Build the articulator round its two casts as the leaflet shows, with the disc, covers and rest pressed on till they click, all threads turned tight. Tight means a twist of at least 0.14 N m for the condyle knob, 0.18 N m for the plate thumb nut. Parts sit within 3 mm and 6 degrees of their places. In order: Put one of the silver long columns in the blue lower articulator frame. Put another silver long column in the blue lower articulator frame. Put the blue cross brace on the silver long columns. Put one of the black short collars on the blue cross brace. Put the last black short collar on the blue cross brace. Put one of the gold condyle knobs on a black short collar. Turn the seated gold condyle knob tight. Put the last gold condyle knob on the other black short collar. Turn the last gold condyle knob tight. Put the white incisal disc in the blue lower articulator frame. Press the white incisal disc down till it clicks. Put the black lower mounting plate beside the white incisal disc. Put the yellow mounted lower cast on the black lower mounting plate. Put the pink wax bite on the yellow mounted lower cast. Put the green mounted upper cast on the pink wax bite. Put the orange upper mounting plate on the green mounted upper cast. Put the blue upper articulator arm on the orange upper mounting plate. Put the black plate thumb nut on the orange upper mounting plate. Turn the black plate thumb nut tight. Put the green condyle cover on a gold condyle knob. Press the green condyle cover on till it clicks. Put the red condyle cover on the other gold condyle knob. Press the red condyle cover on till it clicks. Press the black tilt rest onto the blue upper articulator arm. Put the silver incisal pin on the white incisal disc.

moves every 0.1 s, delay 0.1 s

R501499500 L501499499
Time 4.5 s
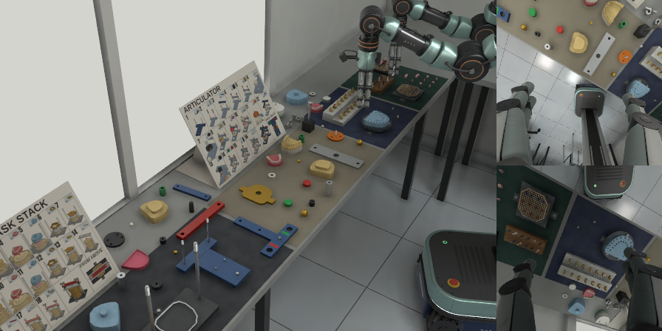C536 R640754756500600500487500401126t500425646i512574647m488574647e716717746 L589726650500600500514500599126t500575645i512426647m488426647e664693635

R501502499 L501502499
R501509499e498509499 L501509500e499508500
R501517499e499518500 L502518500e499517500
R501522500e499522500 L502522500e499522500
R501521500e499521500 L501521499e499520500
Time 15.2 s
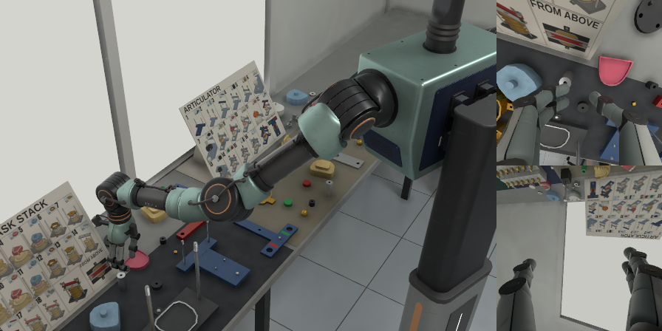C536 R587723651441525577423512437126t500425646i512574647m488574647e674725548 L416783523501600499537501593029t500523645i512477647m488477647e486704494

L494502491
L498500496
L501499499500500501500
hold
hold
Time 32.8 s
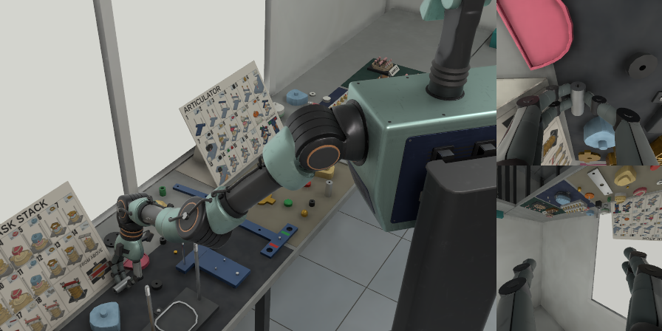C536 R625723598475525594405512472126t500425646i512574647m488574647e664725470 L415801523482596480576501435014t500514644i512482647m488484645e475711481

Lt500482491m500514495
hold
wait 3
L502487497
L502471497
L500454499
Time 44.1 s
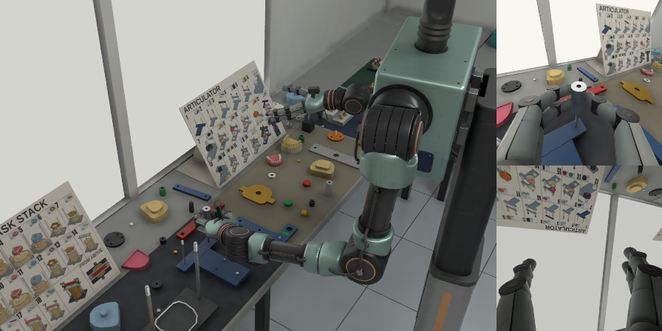C536 R523723629410525537465512407126t500425646i512574647m488574647e650725583 L471773559462534586591499540014t500514645i512483647m488485645e563733477

L501509500
L501519500
L501524500
L501525499
L501525500
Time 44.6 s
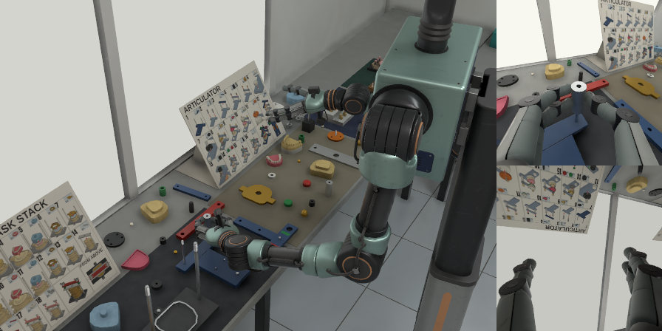C536 R523723629410525537465512407126t500425646i512574647m488574647e650725583 L471783559462533586591499540014t500514645i512483647m488485645e560732478

L501525500
L501520500
L501513499
L501506499
hold
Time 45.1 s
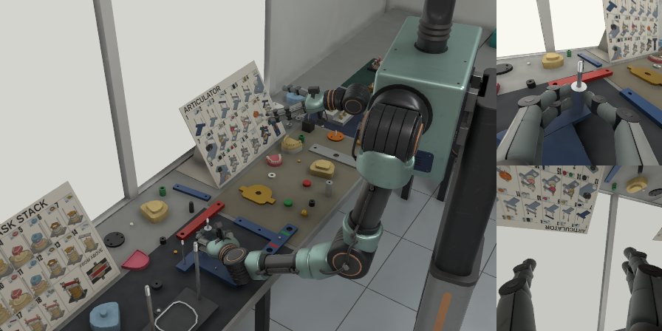C536 R523723629410525537465512407126t500425646i512574647m488574647e650725583 L471792559462533586591499540014t500514645i512483647m488485645e556732480

Lt500484492i500514495m500511495
Lt500482492i500515495m500513495
Lt500486494i500512496m500510496
Lt500495498i500504499m500503499
Lt500501500i500499500m500499500
L501501500t500502500i500498500m500498500
Lt500503500i500497500m500496500
Lt500504500i500496500m500496500
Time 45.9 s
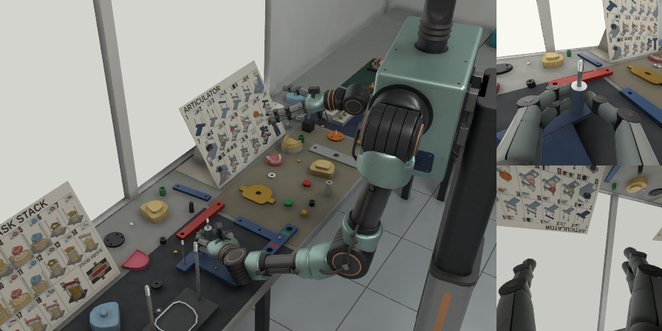C536 R523723629410525537465512407126t500425646i512574647m488574647e650725583 L471792559462533586591499540018t500517645i512481647m488483645e556732481

Lt500506500m500495501
Li500499499m500498501
Lm500499501
hold
L501497499
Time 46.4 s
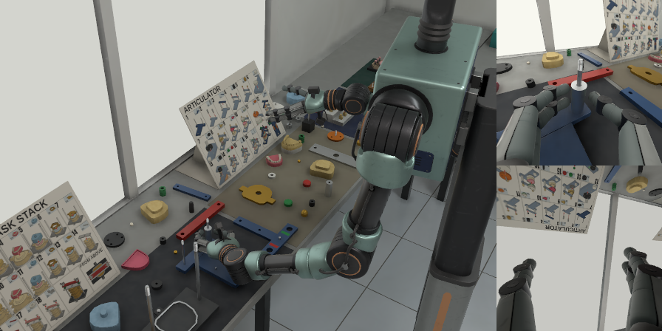C536 R523723629410525537465512407126t500425646i512574647m488574647e650725583 L471792559462534586591499540027t500523645i512478646m488479646e556732481

L501485499
L501472499t500501500i500499500m500499500
L501463499499500500500
L501461498498501501500
L502466495494502502500
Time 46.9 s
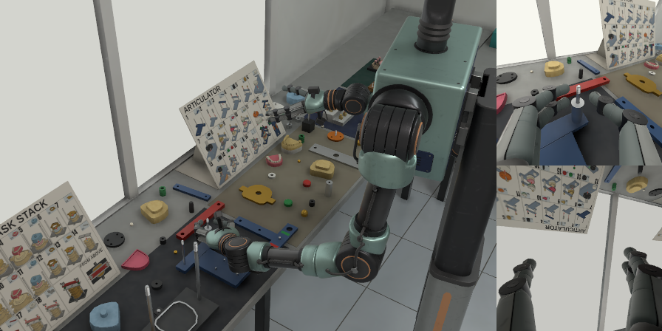C536 R523723629410524537465512407126t500425646i512574647m488574647e650725583 L471778558462535586592500540029t500524645i512478646m488478647e562733477

L503476491489504503500
L503484487483505504500
L504491484479507505500
L505496481475510505500
L505500478473512505500
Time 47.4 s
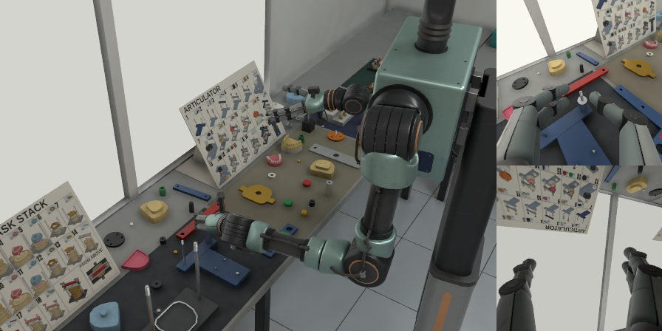C536 R523723629410525537465512407126t500425646i512574647m488574647e650725583 L473771551468558575595518526029t500524645i512477646m488478647e564733475

L505504477471514504500
L505507477471516503500
L505508477471518502500
L506508478472519500500
L506508479473519498500
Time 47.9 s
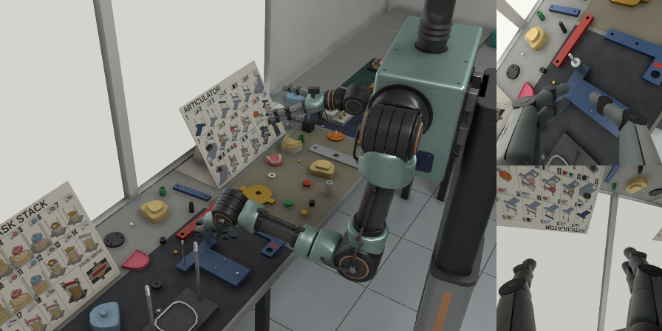C536 R523723629410525537465512407126t500425646i512574647m488574647e650725583 L476776538482588543595527485029t500524645i512477646m488478647e558732480

L505509478473520497500
L505509478475520495500
L505508480477520494500
L504506483482516494500
L504504489488511496500
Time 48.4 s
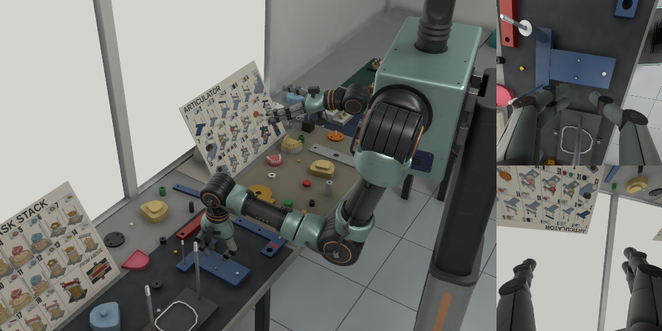C536 R523723629410525537465512407126t500425646i512574647m488574647e650725583 L478781527498600506583505445029t500524645i512477646m488478647e551730490

L503502494493506498500
hold
hold
hold
B499498497
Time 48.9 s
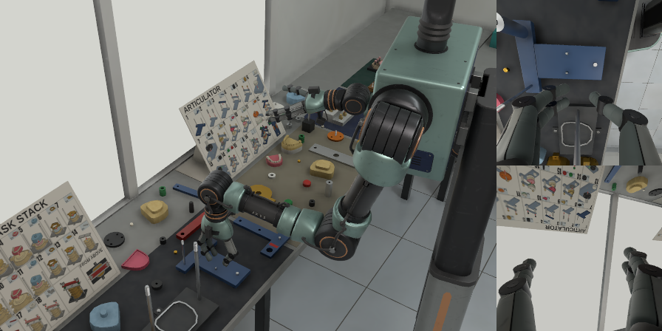C536 R523723629410525537465512407126t500425646i512574647m488574647e650725583 L479781525500600500580500441029t500524645i512477646m488478647e550730492

B495491488
L501499500 B489480475
B482469462
B476460450
B471453440
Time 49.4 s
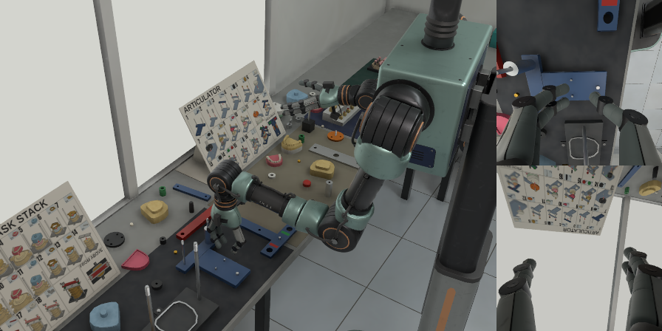C536 R545723644415525546455512411126t500425646i512574647m488574647e668724586 L490782546501600500574500432029t500524645i512477646m488478647e559730506

B469449435
B466445429
B464444426
B465446429
B466447430
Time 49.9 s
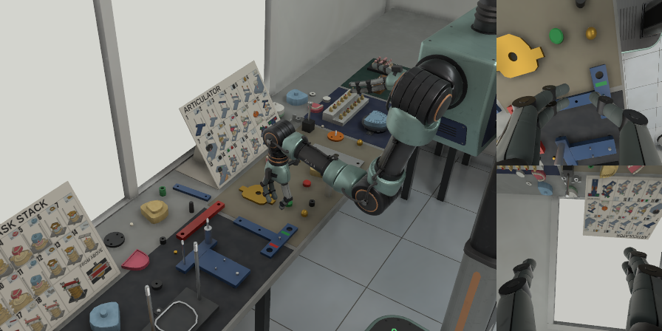C536 R609723673429525566434512426126t500425646i512574647m488574647e711724584 L530782593500600500554500416029t500524645i512477646m488478647e585730536

B470452438
B474457445
B480465455
B486476468
B492486481
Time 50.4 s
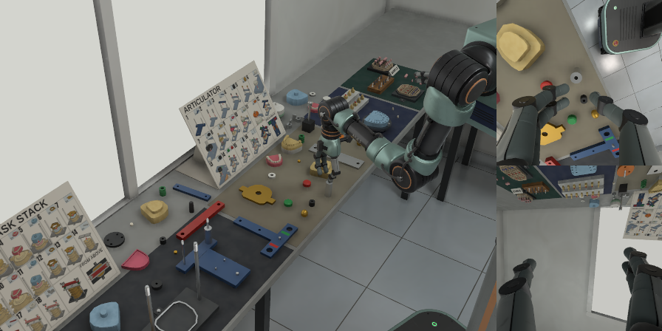C536 R659723683443524578422512439126t500425646i512574647m488574647e740725577 L566781619499600500537500407029t500524645i512477646m488478647e608730552

hold
hold
hold
hold
hold
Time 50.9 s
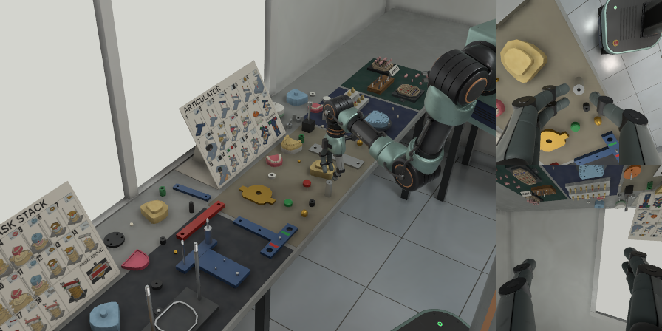C536 R660723683444525579421512440126t500425646i512574647m488574647e742725576 L566782620500600500536500407029t500524645i512477646m488478647e610730553

hold
hold
hold
hold
hold
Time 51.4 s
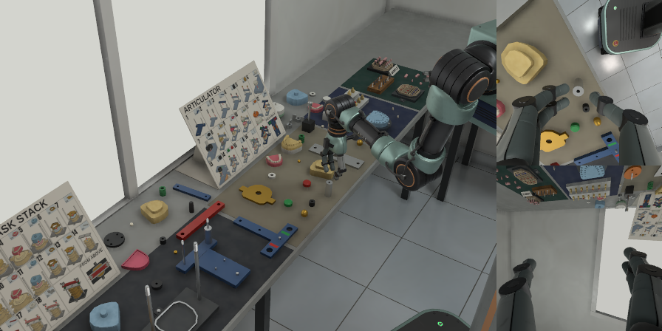C536 R661723683444525579421512440126t500425646i512574647m488574647e742725576 L567782620500600500536500407029t500524645i512477646m488478647e610730553

L498504497
L496508495500499500500
L496507495
L497503497
hold
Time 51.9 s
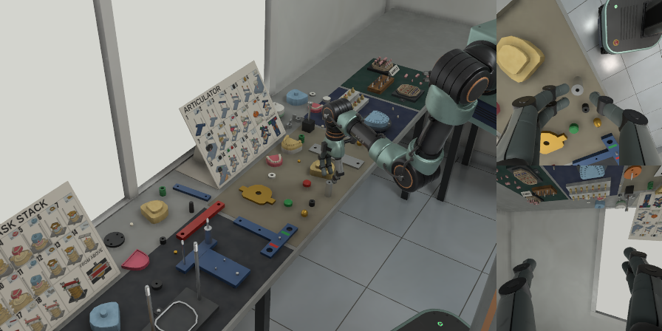C536 R661723683444524579421512440126t500425646i512574647m488574647e742725576 L566784619500600500537500407029t500524645i512477646m488478647e608730552

hold
R501499499 L500499499
hold
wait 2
L500510499
L500521499501499500500
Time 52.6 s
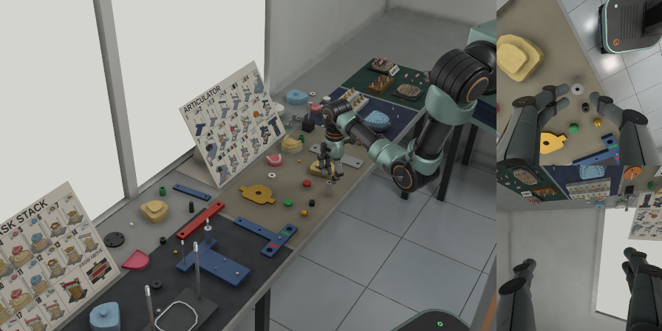C536 R661723683444525579421512440126t500425646i512574647m488574647e743724576 L565786618500600500537500407029t500524645i512477646m488478647e608730552

L500523499
L500519499
L500510500
hold
hold
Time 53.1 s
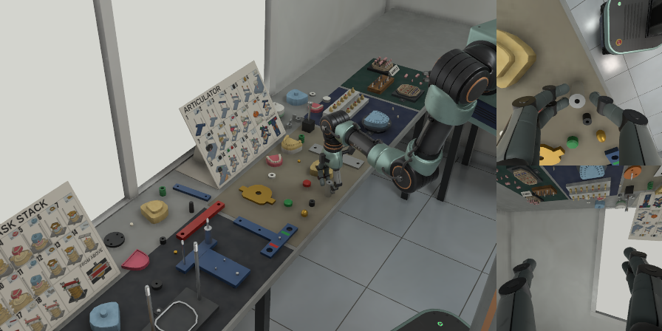C536 R661723683444525579421512440126t500425646i512574647m488574647e743724576 L565794619500600500538500407029t500524645i512477646m488478647e607730551

Lt500496500i500504500m500504500
Lt500495500m500505500
Lt500495500i500504500m500505500
Lt500495500i500504500m500505500
Lt500495500i500504500m500505500
Lt500495500i500504500m500505500
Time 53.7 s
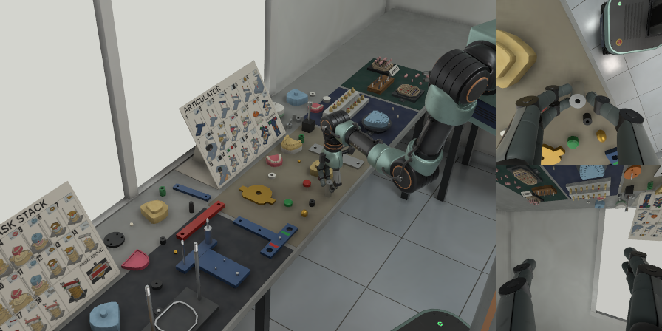C536 R661723683444525579421512440126t500425646i512574647m488574647e743724576 L565794619500600500537500407017t500517645i512482646m488484647e608730551

Lt500498500i500505500m500505500
Li500501500m500501500
Lt500491497i500506498m500505498
Lt500483492i500511495m500511495
Lt500478489i500516493m500515493
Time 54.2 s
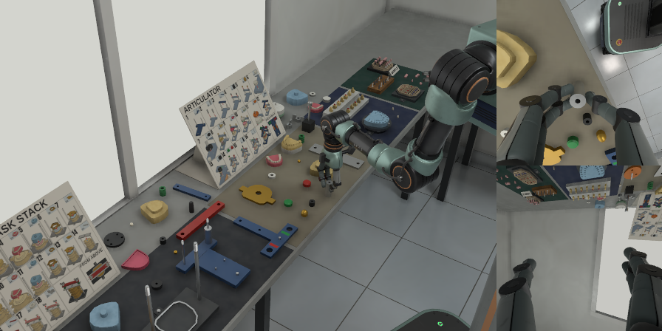C536 R661723683444525579421512440126t500425646i512574647m488574647e742724576 L565794619500600500537500407012t500515646i512485647m488487647e608730551

Lt500480490m500515493
Li500517493m500516493
hold
hold
hold
L500488499
